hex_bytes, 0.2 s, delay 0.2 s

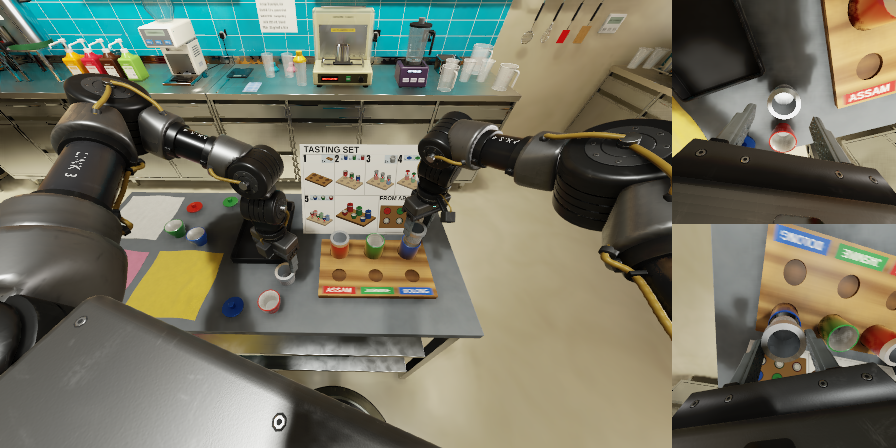R 232 515 437, 0 100 0, -90 0 -43, 56. L -149 547 347, 0 100 -1, 85 0 -53, 76. Base. Head 20 49. Camera 654, 0 75 66, 100 0 0

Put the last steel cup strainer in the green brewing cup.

8028088378008008008508007FB845800800800502800800800800800
